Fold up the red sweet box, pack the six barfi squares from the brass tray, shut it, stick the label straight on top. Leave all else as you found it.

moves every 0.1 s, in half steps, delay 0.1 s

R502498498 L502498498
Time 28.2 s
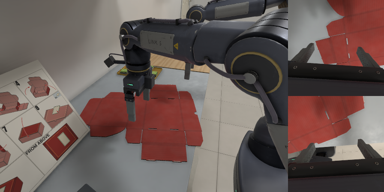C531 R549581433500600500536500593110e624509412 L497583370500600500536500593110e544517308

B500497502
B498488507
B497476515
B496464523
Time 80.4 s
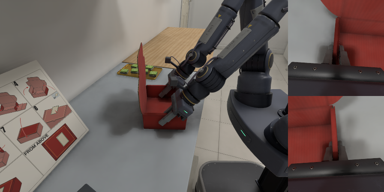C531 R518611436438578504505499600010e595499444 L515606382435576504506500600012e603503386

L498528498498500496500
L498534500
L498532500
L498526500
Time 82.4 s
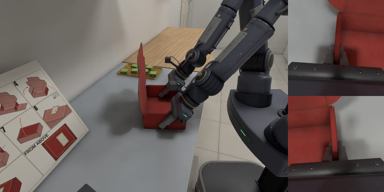C531 R518611436438579503506501600010e595499446 L515610381437578503506500600010e600504388

hold
L496526502
hold
L496526502
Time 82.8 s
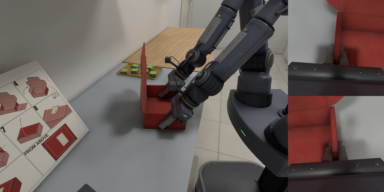C531 R518611436438579503506501600010e595499445 L515610381437578503506500600009e600504388

hold
hold
L496502500500500500513
hold
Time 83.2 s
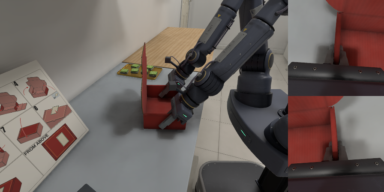C531 R518611436438579503506501600010e595499446 L515610381437578503506501600009e599503385

hold
hold
hold
hold
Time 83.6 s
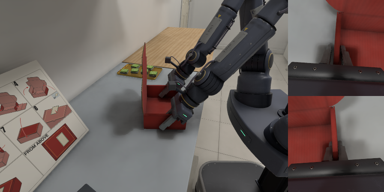C531 R518611436438578503505500600009e595499445 L515610381438579503506500600022e599503384

L494488502500500504500
L494460502
L494426506498504504522e512450354
L494402506494510502500e515456323
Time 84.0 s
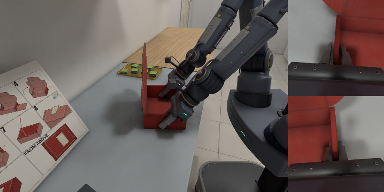C531 R518611436438579503506501600010e595499446 L515605381437578503506500600022e601498370

L495392512486520499500e522476343
L499396522474538497500e522492387
L500398530466552496500
L500402534462558496500
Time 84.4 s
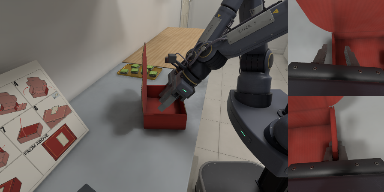C531 R518611436438579503506501600010e595499446 L514584385439579506525513596044e605494344

L500404534460560494500
L500406534460560494500
L498404534460560496500
L498404534460560496500
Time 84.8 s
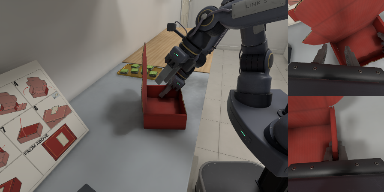C531 R518611436438579503506501600010e595499446 L515564391445583508562534571044e606495340

L492410534460558496500
L476426533460558496500
L454440534460558496500
L430460532460558494500
